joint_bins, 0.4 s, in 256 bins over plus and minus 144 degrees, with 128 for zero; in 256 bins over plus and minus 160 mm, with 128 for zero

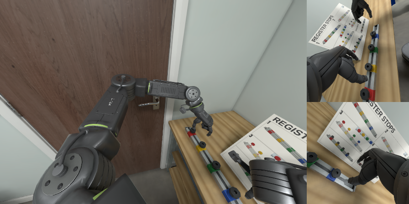R joints 133 13 -131 131 81 -72 144, 412 -92 140, 0 0 -100, 82 -57 0, 36, tips 12 6 104, 13 73 105, 5 36 62, -8 34 55, -18 33 50. L joints 101 48 -106 95 124 -53 -48, 519 137 140, 0 -1 -100, -13 99 -1, 36, tips 13 -6 104, 13 -73 105, 6 -36 62, -8 -34 56, -18 -33 50. Torso joints 682. Base. Camera 116 64 550, 58 59 -57, 71 -70 0

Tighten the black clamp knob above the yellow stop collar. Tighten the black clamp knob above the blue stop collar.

130 130 128 129 129 128 126 115 128 128 128 128 128 128 128 128 128 128 128 128 128 128 128 129 129 129 128 128 126 128 114 128 128 128 128 128 128 128 128 128 128 128 128 128 128 128 128 128 128 128
